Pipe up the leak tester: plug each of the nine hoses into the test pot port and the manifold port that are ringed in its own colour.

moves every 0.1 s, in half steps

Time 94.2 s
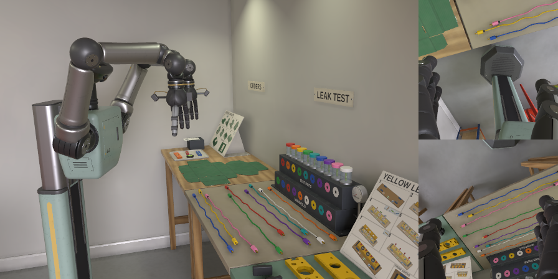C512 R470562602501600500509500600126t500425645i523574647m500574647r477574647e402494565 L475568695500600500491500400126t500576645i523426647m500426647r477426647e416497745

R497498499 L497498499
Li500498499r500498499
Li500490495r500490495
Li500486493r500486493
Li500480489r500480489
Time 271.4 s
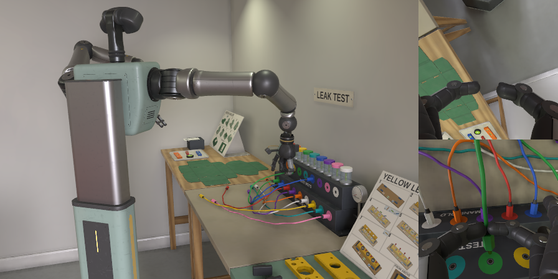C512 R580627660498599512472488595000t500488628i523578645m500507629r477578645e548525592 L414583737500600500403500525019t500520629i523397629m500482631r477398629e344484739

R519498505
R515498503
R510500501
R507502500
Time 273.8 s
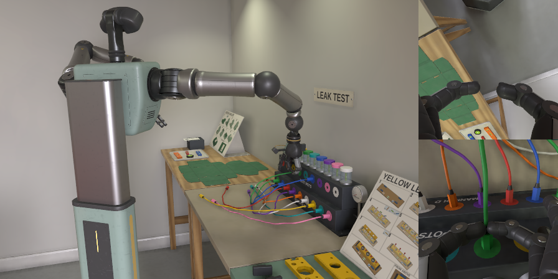C512 R588628663499599512472488595000t500488628i523578645m500506630r477578645e550526598 L414583737500600500403500525019t500520629i523397629m500482631r477398629e345484739

hold
hold
R497498502m500480486
R497496499500500500500t500510494i500506497m500487490r500506497
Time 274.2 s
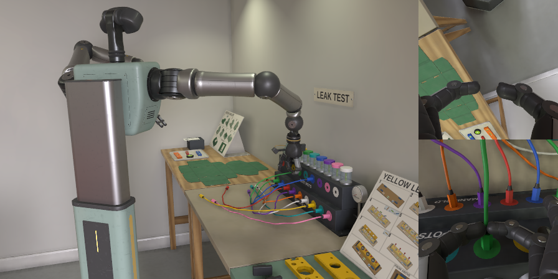C512 R588628663499599512472488595000t500488628i523578645m500506630r477578645e550526598 L414583737500600500403500525019t500520629i523397629m500482631r477398629e344484739

Rt500500498i500514492m500501497r500517491
R497494499t500493500i500519489m500510500r500520488
R496480500t500492501i500515490m500512501r500516490
R489462502500498500500t500493501i500511492m500511502r500510492
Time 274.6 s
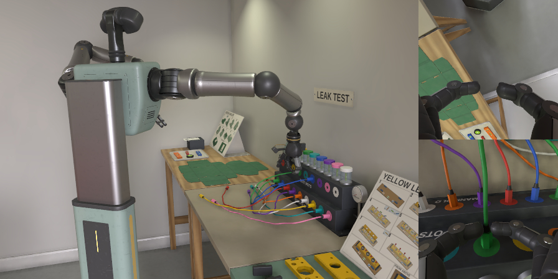C512 R587626663499599512472488595012t500484628i523595635m500513630r477596634e550526597 L414583737500600500403500525019t500520629i523397629m500482631r477398629e344484739

R473446505500494500500t500496501i500508494m500505501r500506495
R452440512500486500500t500499500r500503497
R422456530497468499500r500503497
R398480544496452500500
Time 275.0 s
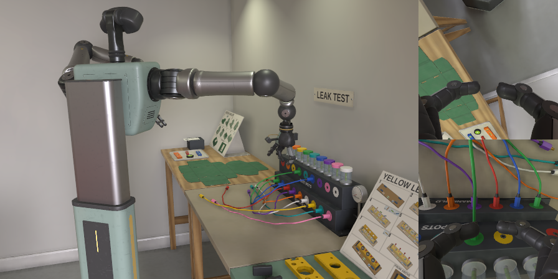C512 R577615666498599511460489591020t500480629i523603629m500518631r477600631e549524594 L414583737500600500403500525019t500520629i523397629m500482631r477398629e344484739

R391492560496444500500r500503497
R396496568497444502500
R409500582497442502500r500503497e518510582
R425504593497442499500e517506604
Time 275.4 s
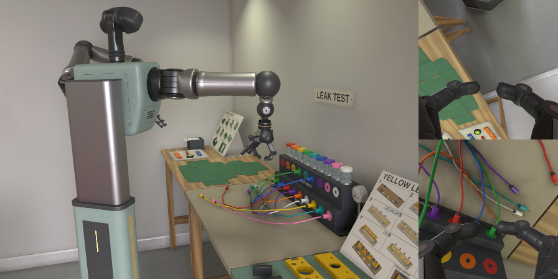C512 R555615682494600507425491566020t500480629i523603629m500518631r477600632e552526606 L414583737500600500403500525019t500520629i523397629m500482631r477398629e344484739

R437514602499442498500e511512621
R449532595497444499500r500503498e501518620
R465568567497444499500
R479598536499444498500r500504497
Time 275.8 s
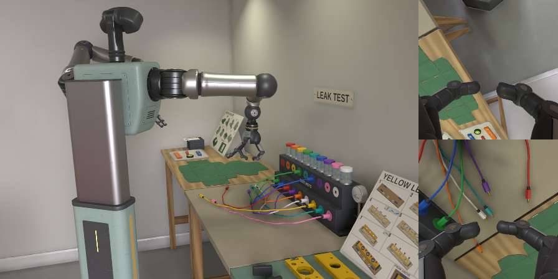C512 R544623702494600501404493527020t500480629i523603629m500518631r477601631e552530630 L414583738500600500403500525019t500520629i523397629m500482631r477398629e344484739

R492604510501456497500r500502498
R499588498502470499500
R499568494502484499500
R498542497r500502498
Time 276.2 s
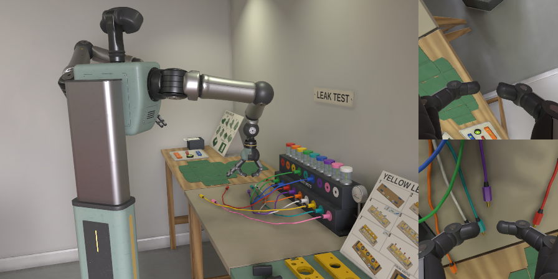C512 R543643703494600500400494503020t500480629i523603629m500518631r477601631e550537638 L414583737500600500403500525019t500520629i523397629m500482631r477398629e344484739

R497520499
hold
hold
hold
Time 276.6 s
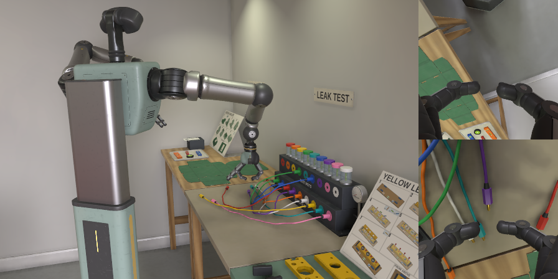C512 R543646703495600500400495503020t500480629i523603629m500518631r477600631e550539638 L414583737500600500403500525019t500520629i523397629m500482631r477398629e344484739

hold
hold
R495506503t500503500m500497500r500502498
R493518509t500503499i500499501m500495498r500501499
